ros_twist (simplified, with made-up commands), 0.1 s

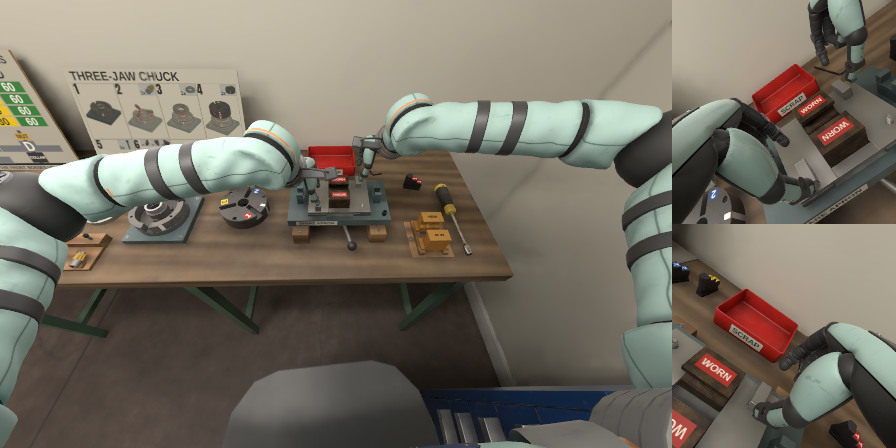R 581 -114 129, 1 26 -97, 100 -6 0, 26, tips 13 13 104, 12 66 105, 5 37 62. L 512 -4 129, -1 -25 -97, -100 7 -1, 26, tips 13 -13 105, 13 -65 105, 5 -36 62. Base. Camera 156 -8 489, 59 -7 -80, -9 -100 1

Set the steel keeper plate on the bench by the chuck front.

right_twist: {linear: {x: 0.001, y: 0.005, z: -0.074}, angular: {x: 0.00, y: 0.00, z: 0.00}}
right_gripper: {position: 0.025}
right_thumb: {thumb_x: 0.000, thumb_y: 0.000, thumb_z: 0.000}
right_index: {index_x: 0.000, index_y: -0.018, index_z: 0.000}
right_middle: {middle_x: 0.000, middle_y: 0.000, middle_z: 0.000}
left_twist: {linear: {x: 0.001, y: 0.006, z: -0.074}, angular: {x: 0.00, y: 0.00, z: 0.00}}
left_gripper: {position: 0.025}
left_thumb: {thumb_x: -0.001, thumb_y: -0.010, thumb_z: 0.000}
left_index: {index_x: 0.000, index_y: 0.000, index_z: 0.000}
left_middle: {middle_x: 0.000, middle_y: 0.000, middle_z: 0.000}
cmd_vel: {linear: {x: 0.000, y: 0.000}, angular: {z: 0.00}}
